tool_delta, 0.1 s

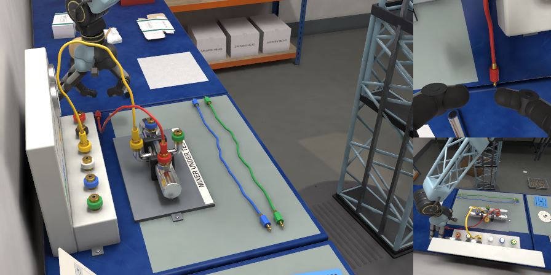R -300 704 1235, -1 99 11, -100 0 -9, 27, tips 0 -27 158, 30 124 157, 0 24 160, -30 123 158. Base. Camera 1574, 0 57 82, 100 0 0

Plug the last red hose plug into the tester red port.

R493517527497492488500t500500500i500500501m500500500r500501499 B500500500
